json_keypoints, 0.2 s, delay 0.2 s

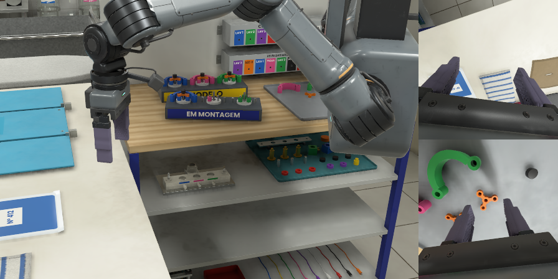R 37 -835 59, 0 0 -100, -100 -3 0, 52. L 529 414 306, 0 0 -100, 0 100 0, 94. Base. Camera 190 1344 770, 14 -90 -42, -99 -17 2
{"right": {"points": [37.1, -835.0, 179.1, 72.5, -834.0, 59.0, 1.0, -835.9, 59.2]}, "left": {"points": [528.8, 414.4, 425.6, 528.8, 471.4, 305.6, 528.7, 357.4, 305.5]}, "base": [0.0, 0.0, 0.000]}

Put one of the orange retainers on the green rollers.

{"right": {"points": [37.0, -834.3, 147.4, 72.3, -833.5, 27.3, 0.8, -835.3, 27.5]}, "base": [0.1, 0.0, 0.000]}
